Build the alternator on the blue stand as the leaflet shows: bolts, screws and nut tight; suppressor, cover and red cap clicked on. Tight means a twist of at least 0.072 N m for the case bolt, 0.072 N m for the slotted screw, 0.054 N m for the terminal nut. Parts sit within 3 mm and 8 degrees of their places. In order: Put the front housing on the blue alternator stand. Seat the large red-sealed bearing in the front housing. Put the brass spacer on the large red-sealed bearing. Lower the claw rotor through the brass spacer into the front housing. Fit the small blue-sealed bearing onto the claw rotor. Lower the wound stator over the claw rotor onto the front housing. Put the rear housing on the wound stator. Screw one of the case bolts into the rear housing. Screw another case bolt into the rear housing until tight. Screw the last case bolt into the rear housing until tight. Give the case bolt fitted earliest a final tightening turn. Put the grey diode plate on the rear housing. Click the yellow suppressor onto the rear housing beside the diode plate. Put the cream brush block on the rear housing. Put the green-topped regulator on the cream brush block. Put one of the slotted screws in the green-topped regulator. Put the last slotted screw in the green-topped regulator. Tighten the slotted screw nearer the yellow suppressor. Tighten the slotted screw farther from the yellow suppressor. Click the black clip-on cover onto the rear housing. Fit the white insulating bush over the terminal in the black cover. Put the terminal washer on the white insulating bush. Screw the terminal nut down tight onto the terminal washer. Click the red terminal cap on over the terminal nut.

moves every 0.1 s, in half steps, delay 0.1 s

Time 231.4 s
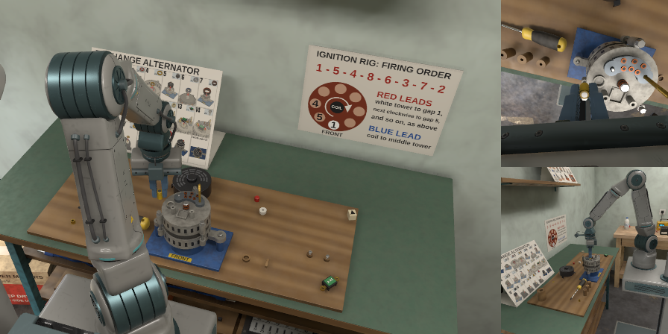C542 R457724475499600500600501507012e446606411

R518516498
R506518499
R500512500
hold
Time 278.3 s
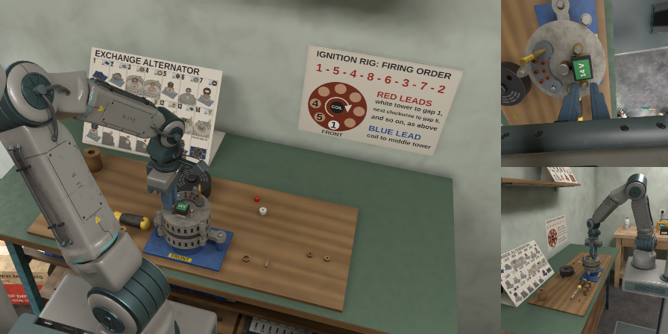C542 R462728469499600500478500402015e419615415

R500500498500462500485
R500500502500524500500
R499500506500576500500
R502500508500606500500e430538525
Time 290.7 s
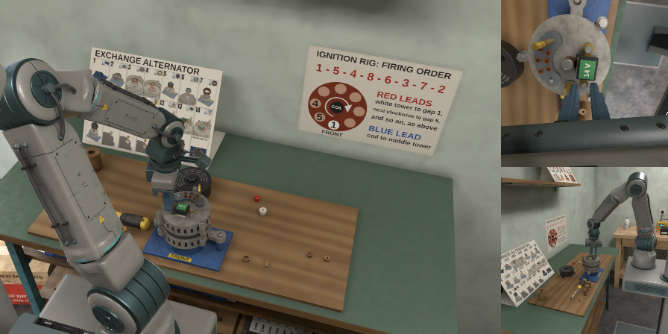C542 R462728469499600500502500400015e422613414

R500500502500540500500
R501500506500588500500
R502500508500612500500e427542528
R504498507500608500500e429548530
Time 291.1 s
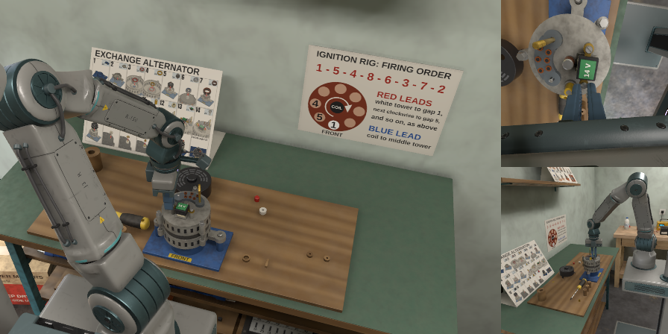C542 R462728469499600500485500401008e419615415

R503500505500570500500e453534520
R502500501501528498500
hold
R500500500500500500500
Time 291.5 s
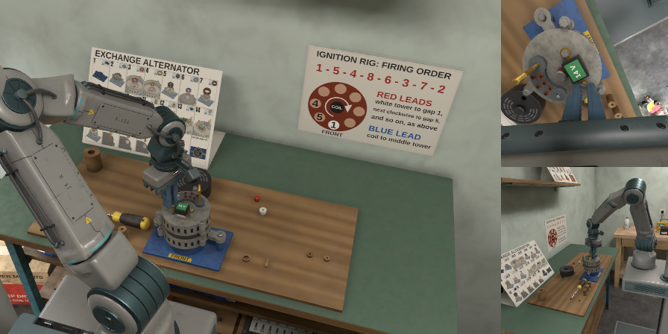C542 R462728470499600500438500422008e409622419

hold
hold
R500500498500454500510
R499500494500408500507
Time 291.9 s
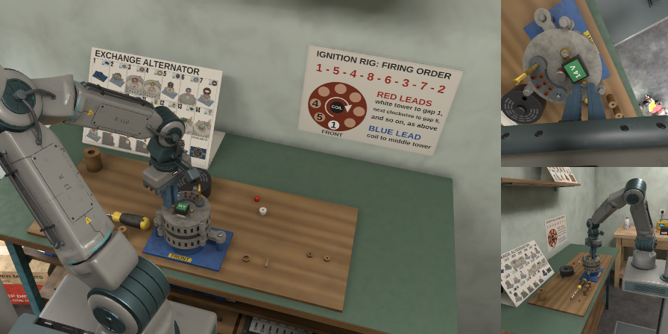C542 R462728470499600500438500422008e409622419

R498500492500386500500
R498500492500392500500
R497500497500430500500
R500500500500480500485
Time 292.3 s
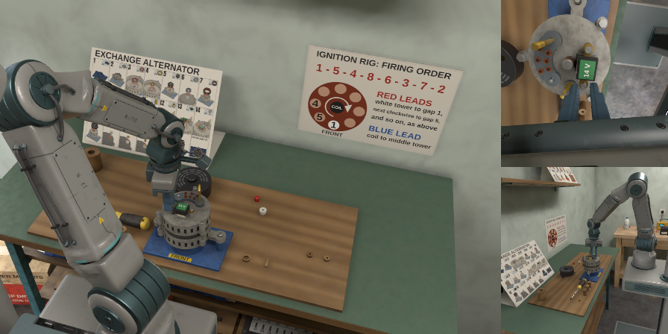C542 R462728468499600500503500400015e421613414

R501500504500542500500
R501500506500588500500e440532523
R502500508500612500500
R504500507500608500500
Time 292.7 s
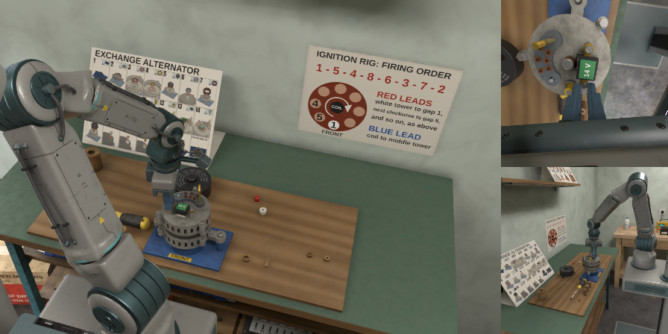C542 R462728469499600500485500401008e418615415

R503500505500570500500
R500500502500520500510
R500500498500460500507
R499500494500412500500
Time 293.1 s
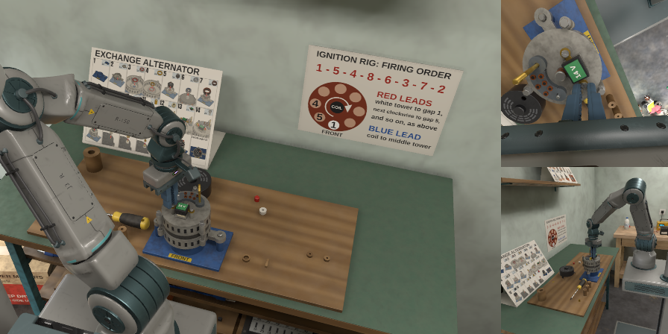C542 R462728470499600500439499421008e409621419

R498500492500388500500
R498500492500392500500e562462475
R499500496500430500500e537478485
R500500500500480500485
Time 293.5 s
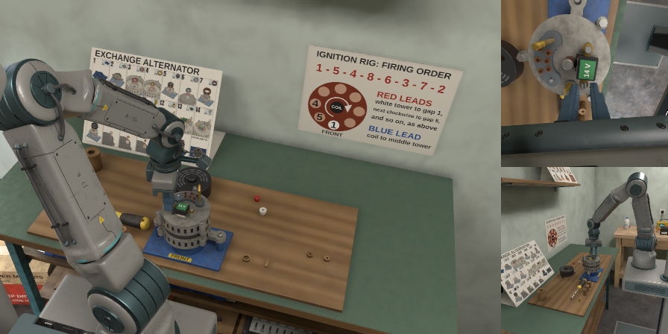C542 R462728468499600500503500400015e421613414

R499500502500542500500
R499500506500588500500
R502500508500610500500
R502500508500608500500e431548529
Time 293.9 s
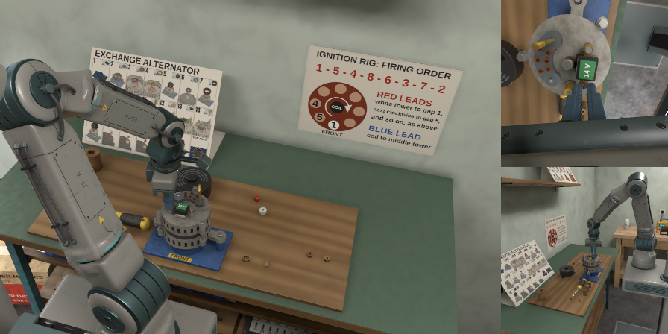C542 R462728469499600500484500401008e418615415

R503500505500570500500e451534520
R500500502501520498510
R500500498502458500507
R499500494500412500500
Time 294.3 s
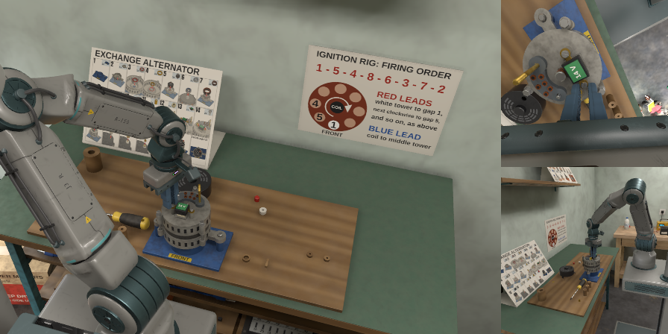C542 R462728470499600500439500421018e409621419

R498500492500388500500
R498500492500392500500
R499500496500430500500
R500500500500480500485
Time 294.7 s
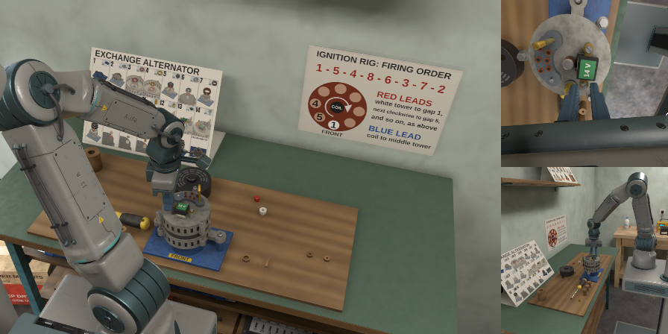C542 R462728468499600500503500400015e421613414

R499500502500542500500
R499500506500588500500e437534522
R502500508500610500500
R502500508500608500500
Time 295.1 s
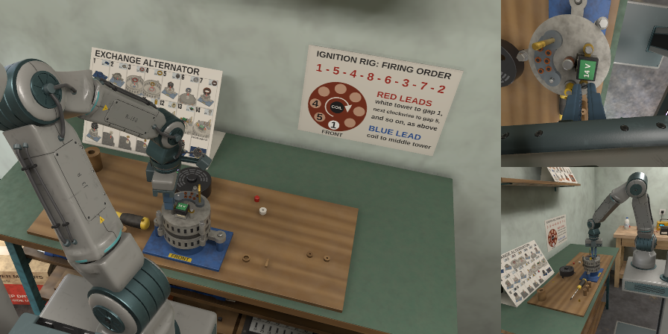C542 R462728469499600500484500401008e418615415

R501500506500570500500
R500500502500520500510
R500500498500460500507
R499500494500412500500
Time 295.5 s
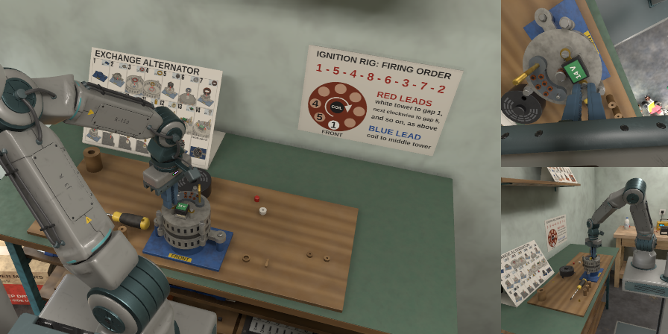C542 R462728470499600500439500421018e409621419

R498500492500388500500
R498500492500392500500
R499500496500430500500e537478485
R500500500500480500485
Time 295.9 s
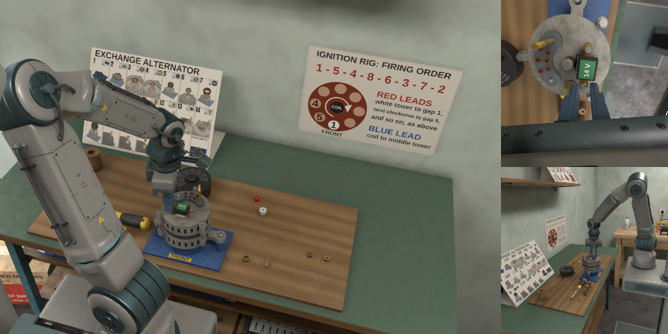C542 R462728468499600500503500400015e421613414

R499500502500542500500
R499500506500588500500
R502500508500610500500
R502500508500608500500
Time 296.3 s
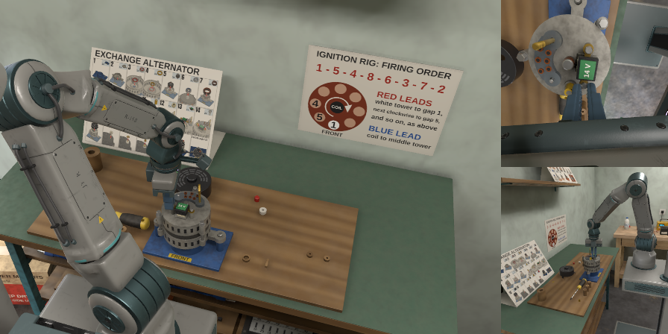C542 R462728469499600500484500401008e418615415

R501500506500570500500
R500500502500520500510
R498500499500458500507e516486490
R499500494500412500500
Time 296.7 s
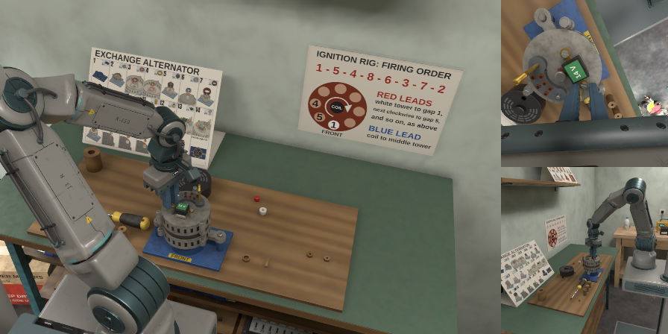C542 R462728470499600500439499421018e409621419

R498500492500390500500
R501500494500392500500
R499500496500430500500
R500500498500480500485
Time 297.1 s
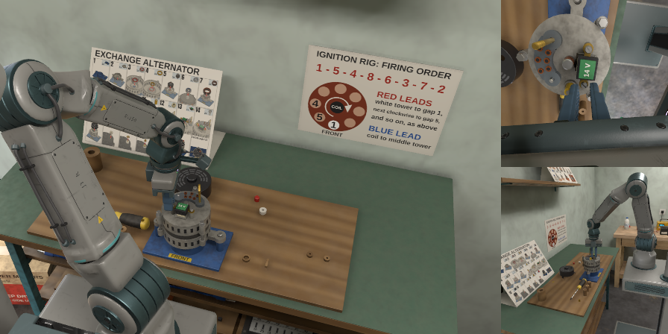C542 R462728469499600500503500400015e421613414

R499500502500542500500
R499500506500588500500e441532521
R502500508500610500500
R504500507500608500500
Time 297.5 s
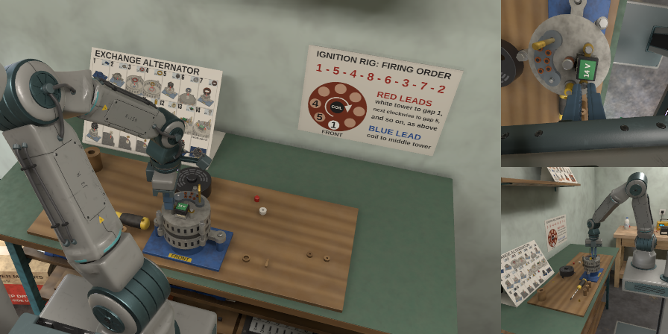C542 R462728469499600500484500401008e418615415

R503500505500570500500
R500500502500520498510
R500500498501458498507
R499500494500412500500
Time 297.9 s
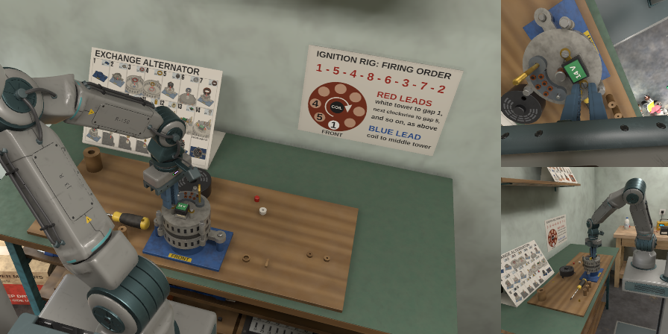C542 R462728470499600500439499421018e409621419

R498500492500390500500e566456474
R501500494500392500500e562464475
R499500496500430500500
R500500498500480500485
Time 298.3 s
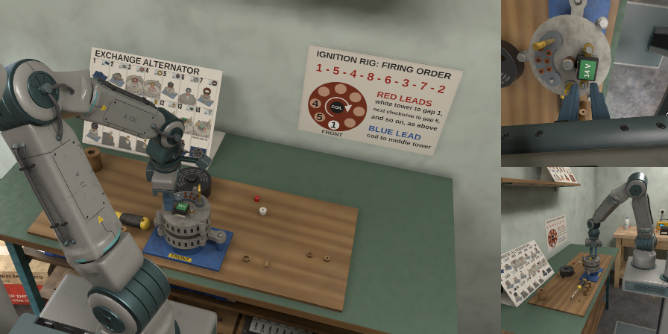C542 R462728469499600500503500400015e421613414

R499500502500542500500
R499500506500588500500
R502500508500610500500
R502500508500608500500e431548531
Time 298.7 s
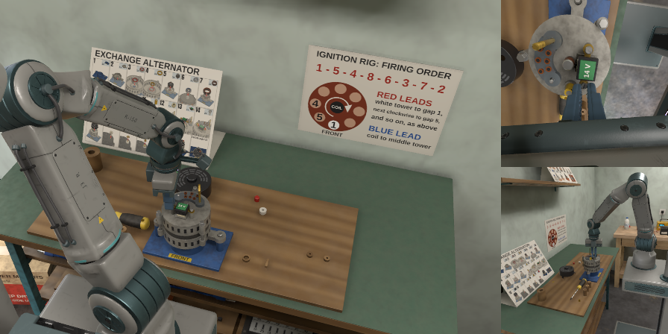C542 R462728469499600500484500401008e418615415

R501500506500570500500e451534520
R500500502500520500510
R498500499502458500507
R499500496500412500500
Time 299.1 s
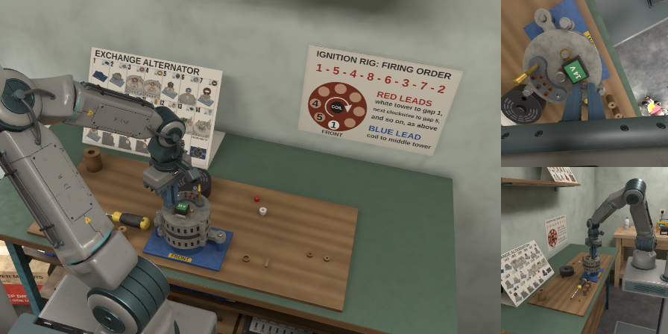C542 R462728470499600500439499421018e408622419

R498500492500388500500
R501500494500392500500
R499500496500430500500
hold
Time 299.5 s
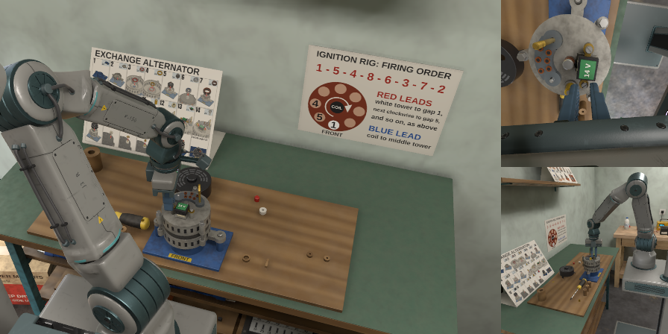C542 R462728469499600500503500400015e421613414

R498500500500496500500
hold
R500500500500508500485
R500500502500546500500e464518513
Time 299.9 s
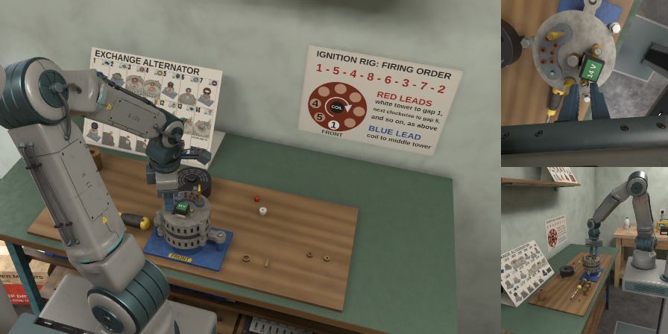C542 R462728468499600500515500401015e423612413

R501500506500588500500
R502500508500610500500
R504500507500608500500
R503500505500570500500
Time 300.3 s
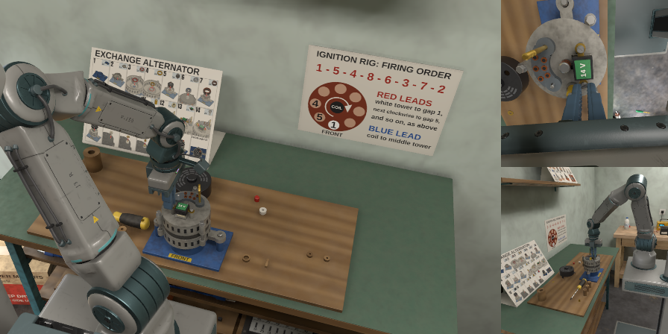C542 R462728469499600500465500406008e414618417

R500500502500520498510
R500500498501458498507
R499500494500412500500
R498500492500390500500e566456474
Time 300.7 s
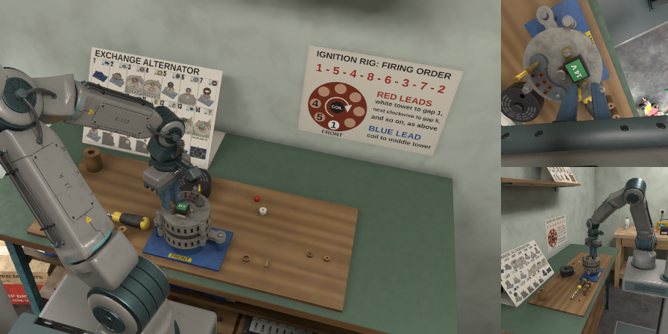C542 R462728470500600500447500415018e410620418

R501500494500392500500e562464475
R499500496500430500500
R500500498500480500485
R500500502500542500500
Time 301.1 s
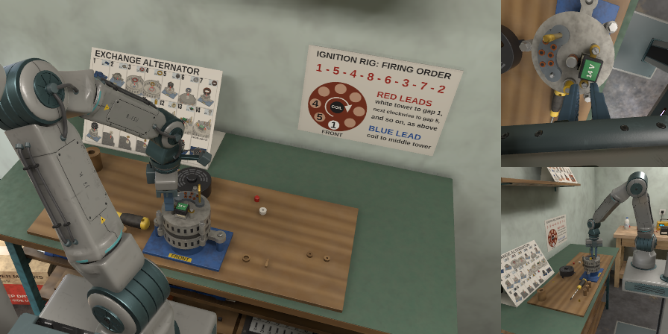C542 R462728468499600500513500401015e422613414

R499500506500588500500
R502500508500610500500
R502500508500608500500
R501500506500570500500e454534522
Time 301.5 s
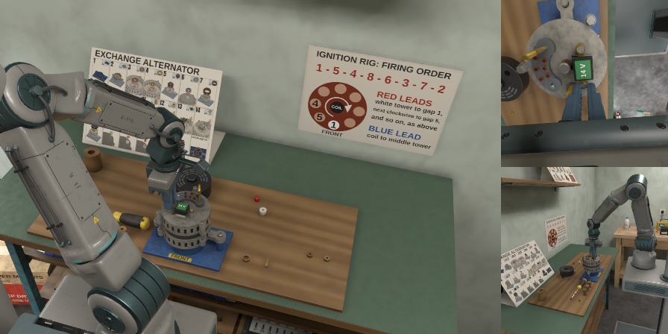C542 R462728469499600500465500406008e414618416

R500500502500520500510
R500500498500458500507
R497500497500412500500
R498500492500388500500
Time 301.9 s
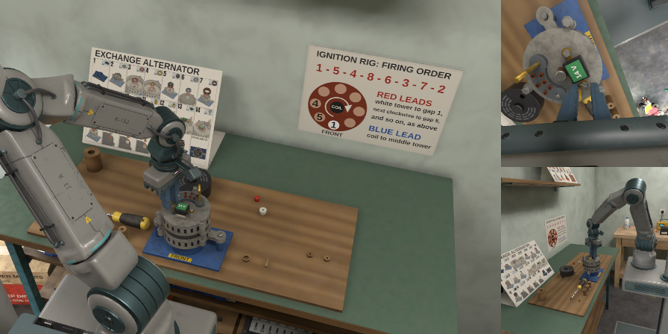C542 R462727470499600500447499415015e410620418

R498500492500392500500
R499500496500430500500
R500500500500480500485e507496496
R500500502500542500500
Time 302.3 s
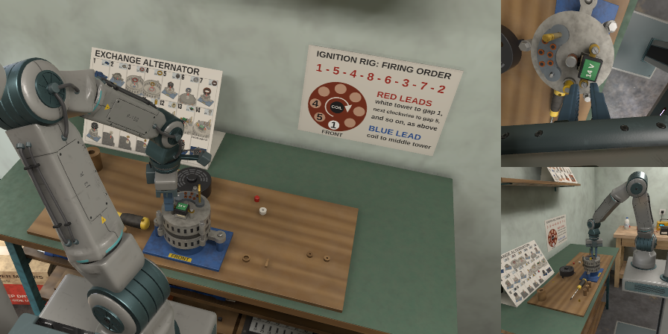C542 R462727468499600500513500401015e422613414

R499500506500588500500
R502500508500610500500
R502500508500608500500e431548529
R501500506502570500500e453534520
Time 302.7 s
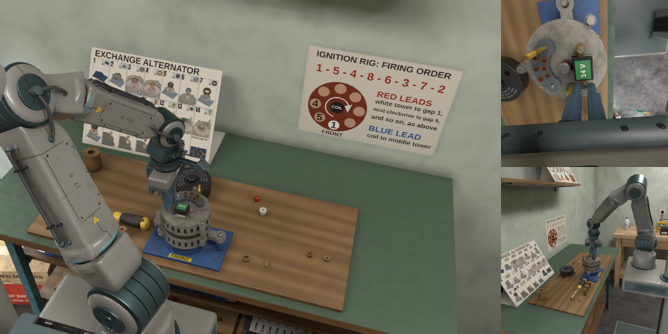C542 R462728469499600500465499406008e414618417

R500500502502520500510
R498500499500458500507
R497500497500412500500
R499500494500388500500
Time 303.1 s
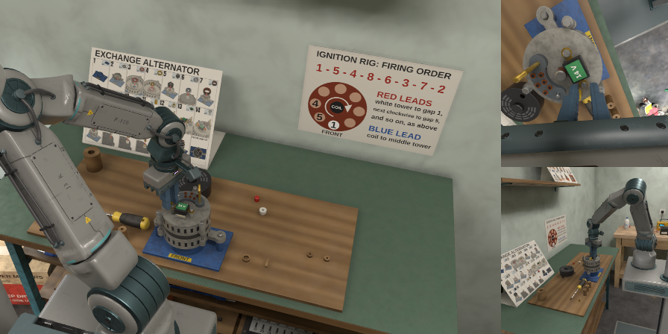C542 R462728470499600500447500415015e410621418

R500500492500392500500
R499500496500430500500
R500500498500480500485
R500500502500542500500e469516510
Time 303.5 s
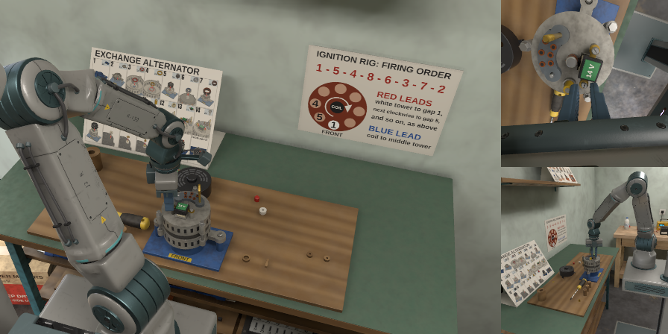C542 R462727468499600500513500401015e422613414

R499500506500588500500
R502500508500610500500
R502500508500608500500
R501500506500570500500
